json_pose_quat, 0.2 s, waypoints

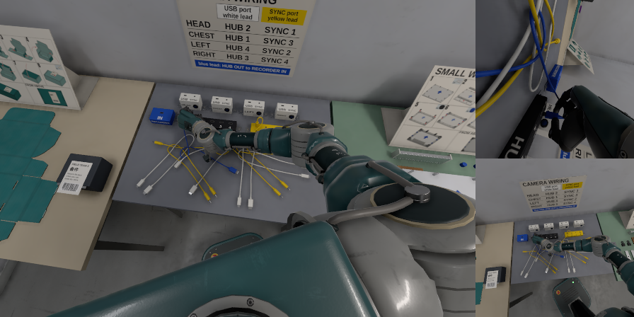R 651 -6 49, 82 -32 -46, 38 92 3, 2, tips 15 35 106, 18 58 109, 7 45 63, -10 43 56, -22 42 51. Base. Head -18 65. Camera 109 -21 741, 39 -13 -91, -31 -95 0
{"arm": {"position": [0.651, -0.006, 0.049], "rotation": [0.510, 0.174, 0.838, -0.087], "gripper": 0.002, "thumb": [0.015, 0.035, 0.106], "index": [0.018, 0.058, 0.109], "middle": [0.007, 0.045, 0.063], "ring": [-0.010, 0.043, 0.056], "little": [-0.022, 0.042, 0.051]}, "base": [0.000, 0.000, 0.000], "head": [-0.316, 1.142]}

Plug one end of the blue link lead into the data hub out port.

{"arm": {"position": [0.651, -0.007, 0.045], "rotation": [0.510, 0.178, 0.837, -0.085], "gripper": 0.000, "thumb": [0.020, 0.052, 0.097], "index": [0.022, 0.041, 0.097], "ring": [-0.010, 0.043, 0.055], "little": [-0.021, 0.042, 0.051]}}
